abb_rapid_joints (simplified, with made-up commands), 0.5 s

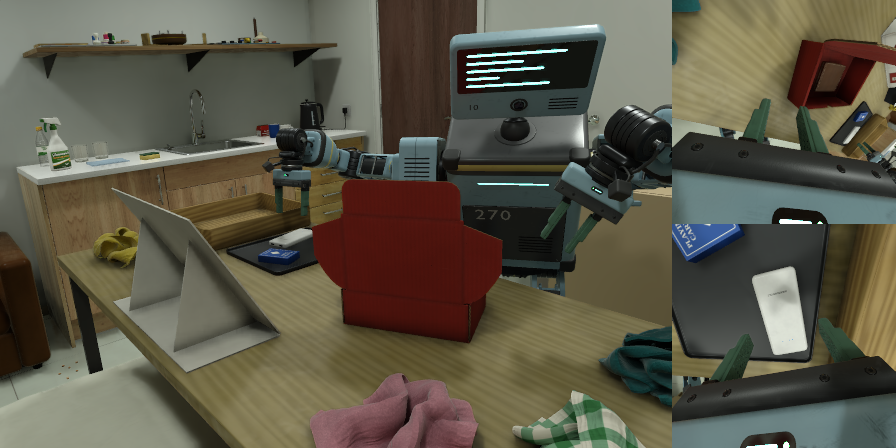R joints -46 49 105 117 -85 105 1, 182 -627 97, 13 -3 -99, -26 -96 -1, 86. L joints 136 28 -81 69 117 -87 41, 613 97 181, -3 -50 -87, -7 -86 50, 35. Torso joints 290. Base. Camera 1561 56 475, -90 -35 -27, -35 93 -6
T_ROB_R: MoveAbsJ [-45.9,49.1,105.5,116.5,-85.1,105.3,1.2], v10, fine, tool0;
T_ROB_R: g_MoveTo 86.4;
T_ROB_L: MoveAbsJ [136.0,27.6,-81.4,69.3,117.4,-86.7,41.5], v10, fine, tool0;
T_ROB_L: g_MoveTo 35.3;
Set_torso [289.7];
Set_base [0.0,0.0,0.0];

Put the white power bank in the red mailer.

T_ROB_R: MoveAbsJ [-44.0,46.6,93.7,119.4,-90.8,96.6,1.3], v150, fine, tool0;
T_ROB_L: MoveAbsJ [136.0,27.6,-81.4,69.4,117.4,-86.6,41.5], v10, fine, tool0;
